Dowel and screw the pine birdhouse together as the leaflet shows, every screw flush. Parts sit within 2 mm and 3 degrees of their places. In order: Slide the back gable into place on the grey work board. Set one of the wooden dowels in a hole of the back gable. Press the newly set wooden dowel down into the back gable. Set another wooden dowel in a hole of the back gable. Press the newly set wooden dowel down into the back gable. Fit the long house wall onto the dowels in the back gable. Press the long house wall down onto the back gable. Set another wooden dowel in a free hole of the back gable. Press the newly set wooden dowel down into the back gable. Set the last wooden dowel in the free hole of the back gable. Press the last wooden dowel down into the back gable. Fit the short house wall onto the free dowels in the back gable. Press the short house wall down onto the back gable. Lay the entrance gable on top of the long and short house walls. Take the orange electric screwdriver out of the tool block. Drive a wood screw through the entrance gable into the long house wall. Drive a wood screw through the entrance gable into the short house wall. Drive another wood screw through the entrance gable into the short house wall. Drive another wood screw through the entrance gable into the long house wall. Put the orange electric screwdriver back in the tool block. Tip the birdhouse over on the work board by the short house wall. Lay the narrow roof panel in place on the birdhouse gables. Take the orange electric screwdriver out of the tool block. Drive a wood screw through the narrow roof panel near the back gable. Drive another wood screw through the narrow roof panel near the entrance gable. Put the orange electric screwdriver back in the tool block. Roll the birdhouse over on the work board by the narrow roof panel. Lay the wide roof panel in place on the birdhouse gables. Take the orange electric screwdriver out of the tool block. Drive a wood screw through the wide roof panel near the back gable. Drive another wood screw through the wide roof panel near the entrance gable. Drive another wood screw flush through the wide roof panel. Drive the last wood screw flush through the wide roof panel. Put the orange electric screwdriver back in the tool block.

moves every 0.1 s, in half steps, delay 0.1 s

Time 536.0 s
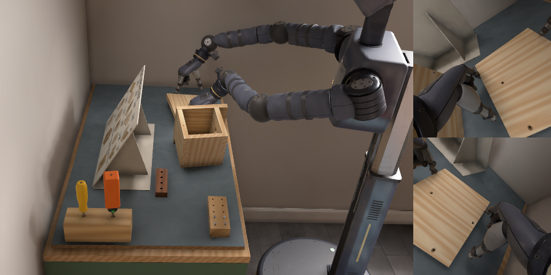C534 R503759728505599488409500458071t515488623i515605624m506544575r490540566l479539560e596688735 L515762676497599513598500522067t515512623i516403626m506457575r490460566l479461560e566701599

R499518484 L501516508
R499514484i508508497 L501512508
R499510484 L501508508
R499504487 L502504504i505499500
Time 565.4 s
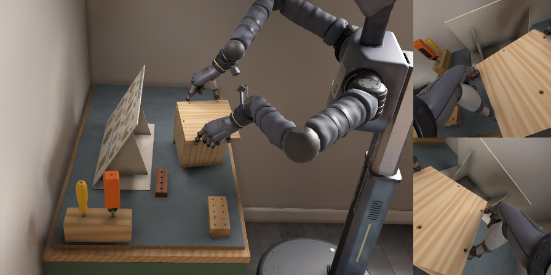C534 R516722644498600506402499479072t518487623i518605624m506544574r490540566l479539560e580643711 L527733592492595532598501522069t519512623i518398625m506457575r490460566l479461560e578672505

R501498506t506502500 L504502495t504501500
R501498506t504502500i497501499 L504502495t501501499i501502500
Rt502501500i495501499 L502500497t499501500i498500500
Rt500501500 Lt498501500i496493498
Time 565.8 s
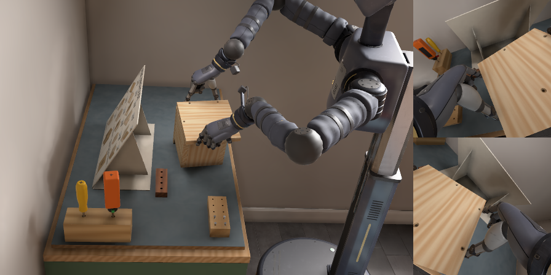C534 R516722645498600506402500478071t523488623i520604625m506544574r490540566l479539560e580644712 L528733591493594532598500521067t522512623i520403626m506457575r490460566l479461560e579672504

Rt497500500 Lt497500500i496492498
Rt494500500 Lt496500500i497493498
Rt493499501 Lt496500500
Rt494499501 Lt496500500
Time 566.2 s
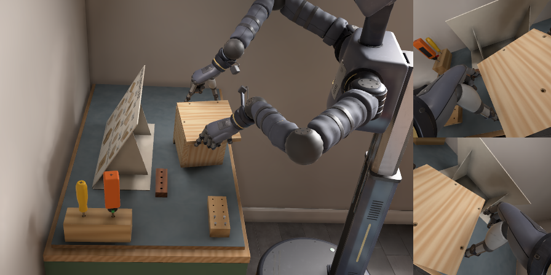C534 R516722645498600506402500478069t521488623i516602625m506544574r490540566l479539560e580644712 L528733590493594532598500521071t519512623i516396624m506457575r490460566l479461560e579672504

hold
hold
hold
R503500492500498500500 L502498504500498500500
R503500485 L504496508500496500500
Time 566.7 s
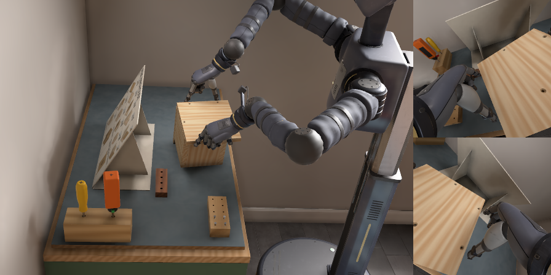C534 R516722645498600506402500478070t515488623i516603625m506544574r490540566l479539560e580644712 L528733590493594532598500521072t515513623i515394624m506457575r490460566l479461560e579672504

R503502485500498500500 L503496510
R501502491 L500498510
hold
R501500498i500504499
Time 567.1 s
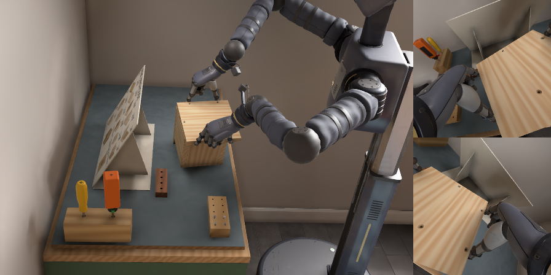C534 R516722642498600506403500477070t515488623i515603625m506544574r490540566l479539560e579644711 L528732592492594532597500523072t514512623i515394624m506457575r490460566l479461560e578672506

Lt502500500
R500500500i500504498 L498498503t503500500
R499500502i501503499 L495498504i502500500
Rt502500500 L496498505500502500500
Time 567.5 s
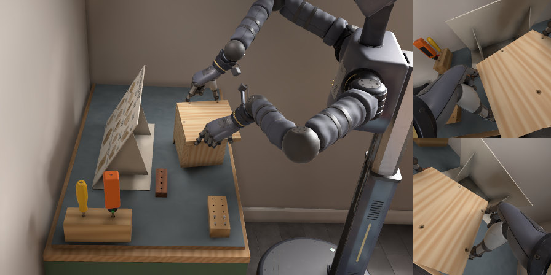C534 R516722642498600506403500477072t514488623i515605624m506544574r490540566l479539560e579644710 L528732592492594532597500523072t513512623i514394624m506457575r490460566l479461560e578672506

hold
R502500501i501500500 Lt504499500
R500498503 L500498500
R498498506t502500500i501499500 L501500496i502500500
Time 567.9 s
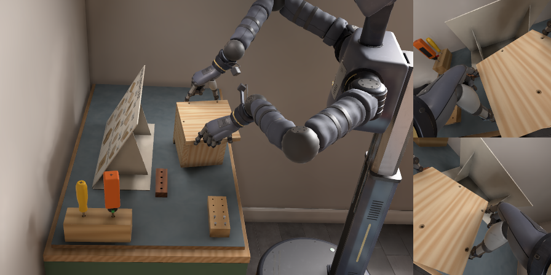C534 R516722643498600506403500477072t514488623i515607623m506544574r490540566l479539560e579644711 L528732592493595532597500522071t514512623i515394623m506457575r490460566l479461560e577672506

R499498509t502500500i501499501 L502500494
R499498509 L503500492
R500498507t499500500i500499501 L502500494t500501500i499500500
Lt498501500
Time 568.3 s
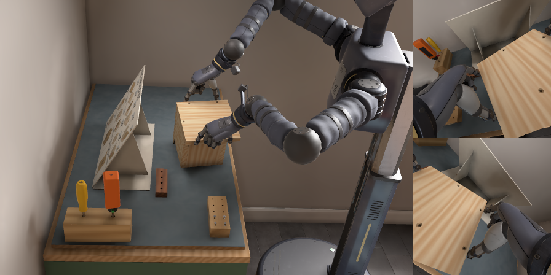C534 R516722644498600506403500477072t516488623i516607623m506544574r490540566l479539560e580644712 L528732591493594532598500522071t517512623i517394623m506457575r490460566l479461560e579672505

R500500500500502500500
hold
hold
L500500500
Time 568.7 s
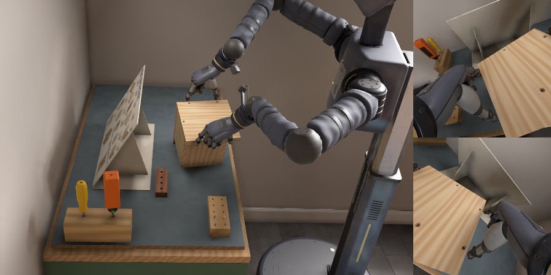C534 R516722644498600506402500478071t515488623i516604624m506544574r490540566l479539560e580644712 L528733591493594532598500522072t515513623i515395623m506457575r490460566l479461560e579672504

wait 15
R501500496 L499500504
R501502491 L499498509
R501502491 L499498509
R502502494 L498498506
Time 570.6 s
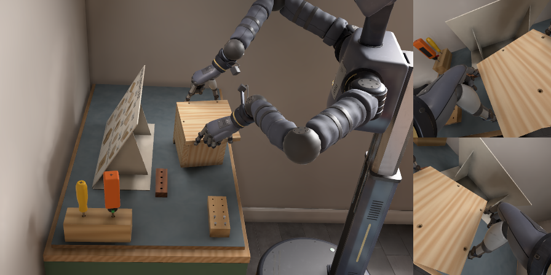C534 R516722643498600506403500478071t515488623i516604624m506544574r490540566l479539560e580644711 L528732592493594532598500522072t515513623i515395623m506457575r490460566l479461560e578672505

L499498504
R502500497
Rt501500500
R503500500i500502499 Lt502499500
Rt502500500
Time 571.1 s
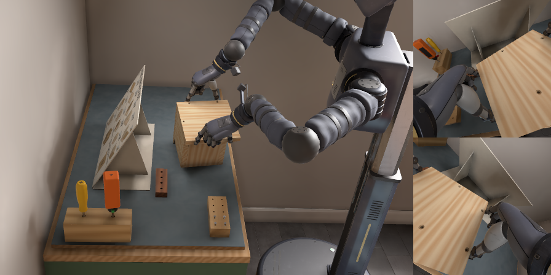C534 R516722643498600506402500478071t514488623i515604624m506544574r490540566l479539560e579644711 L527732592493594532597500522072t514513622i514395623m506457575r490460566l479461560e577672506

hold
Rt503499500i501503499 Lt503499501
Ri501504499 L502500501t504500500i502501500
R500500503e501492498 L503500500t504499500i502502500
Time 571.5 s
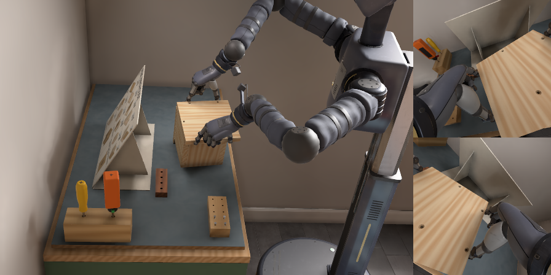C534 R516722643498600506402500478071t514488623i514604624m506544574r490540566l479539560e579644711 L527732592493594532598500522071t513512623i515395623m506457575r490460566l479461560e577672506

R499498504i501504499 L502500497t504498500i502503501
R499498509i501502499 L502502494i501504502
R497498510i501500500 L501502491t503497501i501505502
R500498507t500501500i500499500 L502500494t501499501i499499500
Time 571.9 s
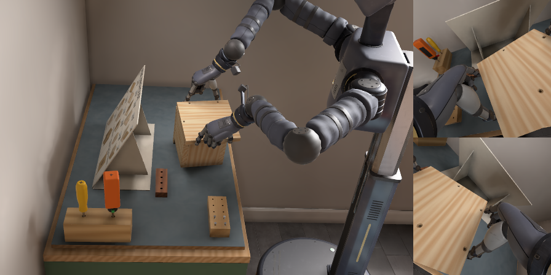C534 R516722644498600506403500478072t516487623i516606624m506544574r490540566l479539560e580643711 L528733591493594532598500522068t517510623i516398625m506457575r490460566l479461560e578672505

Rt499501500 Lt498501501i499496499
Lt498503500
Rt499500500
Lt499501500
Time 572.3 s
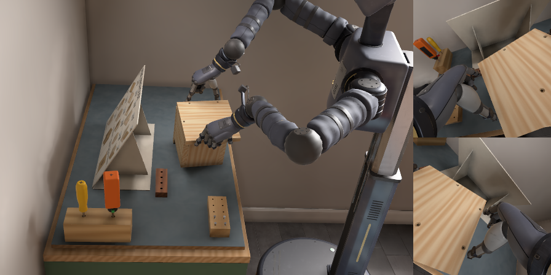C534 R516722644498600506402500478069t516488623i516602625m506544574r490540566l479539560e580643712 L528733591493594532598500522071t516512623i516395624m506457575r490460566l479461560e579672504

hold
hold
hold
R500500500
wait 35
R499478509 L503480492
R497454515 L503460482
R504438515499494502500 L496446475e522472479
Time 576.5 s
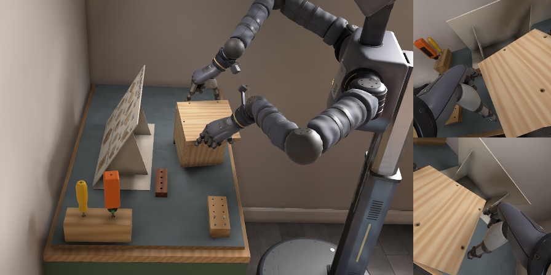C534 R516720645498600506402500478070t515488623i516602625m506544574r490540566l479539560e581642712 L528731590493594532598500522071t515512623i516395624m506457575r490460566l479461560e580672504

R512432511498486506500e515482513 L486442468497502500500e524468480
R528432498496470509500e538476540 L461444455493502500500
R544438487491454513500e545482550 L439448444490502497500
R548440481489448515500 L427448440488504496500
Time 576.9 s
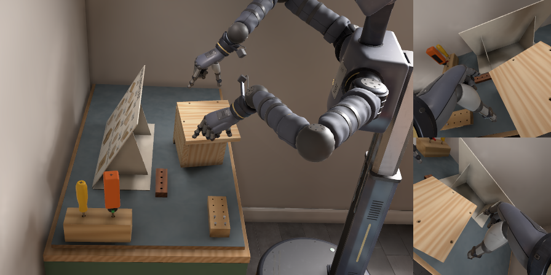C534 R520704646492600502408494462070t515488623i516602625m506544574r490540566l479539560e590636722 L522718581493596529598501521071t515512623i516395624m506457575r490460566l479461560e586665499

R551442478489446515500 L426448439488504496500
R549440476489446515500 L426448439488504499500
R548440478489446515500 L426448439488504499500
R548444478489448515500 L426450439487502498500
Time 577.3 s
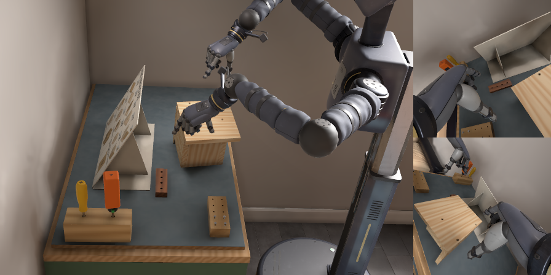C534 R529692642483598491428481433070t515488623i516602625m506544574r490540566l479539560e596636730 L508707569496598521598500518071t515512623i516395624m506457575r490460566l479461560e585662499

R544448480491452513500 L426450439487502498500e478476521
R535458486493460510500 L426448439487504498500e479474522
R525470489494470508500 L426448439488504499500e472476529
R515486493498484503500 L426450439488502499500
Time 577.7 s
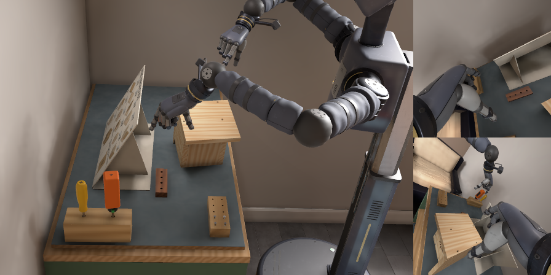C534 R538680637478595478459470414070t515488623i515602625m506544574r490540566l479539560e599643736 L491696555499599512599499516071t515512623i516395624m506457575r490460566l479461560e581657504

R504496498 L427450437487502498500
L432452441487504498500
L437456447488502499500
L449466458492502501500
